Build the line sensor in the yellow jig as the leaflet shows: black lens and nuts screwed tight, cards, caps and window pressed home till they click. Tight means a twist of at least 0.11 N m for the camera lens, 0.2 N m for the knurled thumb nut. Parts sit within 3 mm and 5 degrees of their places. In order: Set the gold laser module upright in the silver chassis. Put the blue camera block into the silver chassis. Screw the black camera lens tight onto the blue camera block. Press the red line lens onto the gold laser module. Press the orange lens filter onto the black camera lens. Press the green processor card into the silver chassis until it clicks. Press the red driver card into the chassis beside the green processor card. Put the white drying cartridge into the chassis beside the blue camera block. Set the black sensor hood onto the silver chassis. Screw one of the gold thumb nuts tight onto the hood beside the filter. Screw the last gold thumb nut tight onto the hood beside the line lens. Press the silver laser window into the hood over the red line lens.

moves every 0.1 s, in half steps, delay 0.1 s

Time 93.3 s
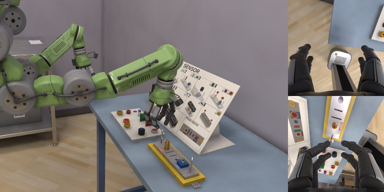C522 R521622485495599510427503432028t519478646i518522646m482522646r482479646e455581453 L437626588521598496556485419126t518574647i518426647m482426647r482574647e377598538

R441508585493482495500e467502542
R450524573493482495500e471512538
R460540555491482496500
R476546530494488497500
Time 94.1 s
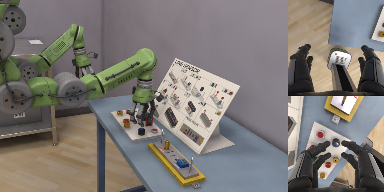C522 R507634505500600499440499420028t519478646i518522646m482522646r482479646e444588464 L437626588521598496556485419126t518574647i518426647m482426647r482574647e377598538

R499498498
hold
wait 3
R500500496
hold
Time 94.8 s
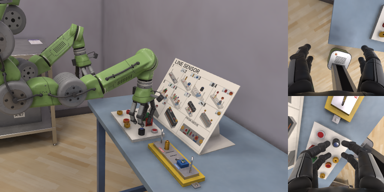C522 R508634505500600500440500420028t519478646i518522646m482522646r482479646e444588464 L437626588521598496556485419126t518574647i518426647m482426647r482574647e377598538

hold
hold
R500518496
R500538496
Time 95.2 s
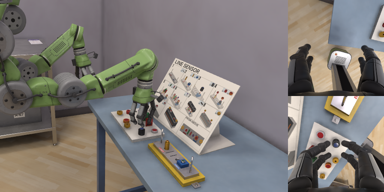C522 R508634505500600500440500420028t519478646i518522646m482522646r482479646e444588464 L437626588521598496556485419126t518574647i518426647m482426647r482574647e377598538

R498544497
R499534498
R499518498
hold
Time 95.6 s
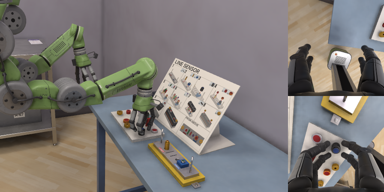C522 R508643504499600500440499420028t519478646i518522646m482522646r482479646e444592463 L437626588521598496556485419126t518574647i518426647m482426647r482574647e377598538

hold
hold
R499500498
hold
hold
